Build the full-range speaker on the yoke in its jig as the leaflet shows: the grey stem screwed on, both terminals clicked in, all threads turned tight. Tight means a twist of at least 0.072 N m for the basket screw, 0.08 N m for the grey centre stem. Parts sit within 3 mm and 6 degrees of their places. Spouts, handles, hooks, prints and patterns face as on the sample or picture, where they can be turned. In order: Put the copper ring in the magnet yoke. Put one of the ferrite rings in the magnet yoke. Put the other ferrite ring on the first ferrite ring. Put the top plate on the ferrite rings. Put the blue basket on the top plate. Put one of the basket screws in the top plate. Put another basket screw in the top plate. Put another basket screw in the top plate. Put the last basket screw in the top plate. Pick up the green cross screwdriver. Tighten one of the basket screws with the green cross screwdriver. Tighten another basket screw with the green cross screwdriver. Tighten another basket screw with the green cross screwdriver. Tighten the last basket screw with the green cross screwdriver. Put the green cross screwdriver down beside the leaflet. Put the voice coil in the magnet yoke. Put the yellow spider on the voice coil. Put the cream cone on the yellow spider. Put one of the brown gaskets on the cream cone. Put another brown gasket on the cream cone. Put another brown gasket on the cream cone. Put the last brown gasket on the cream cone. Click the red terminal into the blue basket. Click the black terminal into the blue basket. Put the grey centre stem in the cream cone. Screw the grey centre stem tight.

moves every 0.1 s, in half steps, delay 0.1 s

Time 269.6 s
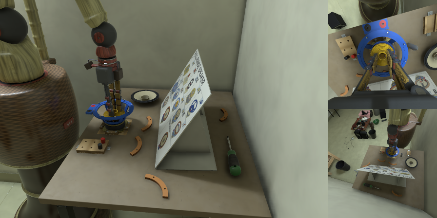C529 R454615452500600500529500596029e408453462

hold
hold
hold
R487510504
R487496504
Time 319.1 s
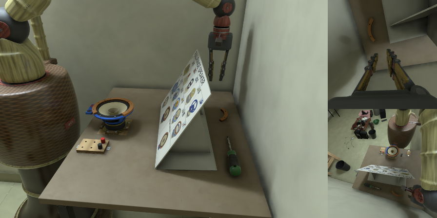C529 R561600489499600501403499524029e463493480

R532548406
R527570424498502500500
R516590448
R508592471
R500574488
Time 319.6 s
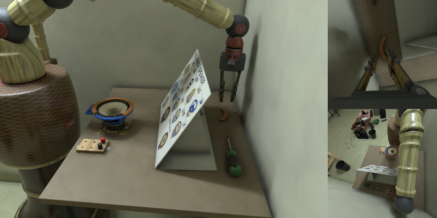C529 R568618471498600500403498526029e470509471

R496546497
R496518499
R494504501500500498500
hold
hold
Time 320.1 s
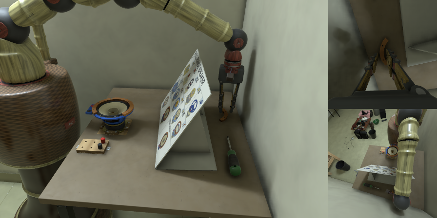C529 R568625471500600500403500526029e471513471

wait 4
R496494499
hold
hold
hold
R497506495
R495516493
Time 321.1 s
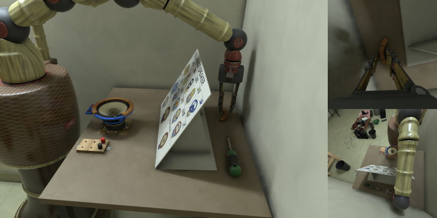C529 R568625471500600500403500526029e471513471

R495522493
R496518497
hold
R496500499
hold
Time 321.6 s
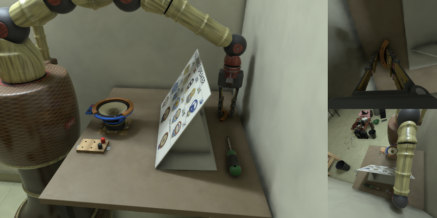C529 R568630470500600500403500526029e472516471

R496496497500500500485
hold
hold
hold
hold
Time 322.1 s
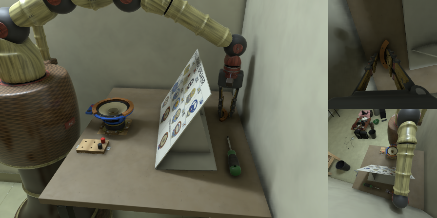C529 R568630470499600500403499526025e472516471

hold
hold
hold
R496496499500500500494
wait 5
R496482499
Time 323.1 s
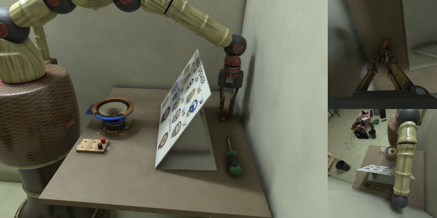C529 R568630470499600500403499526018e472516471

R496462499
R496430499
R494406499
R494388499
R492382498
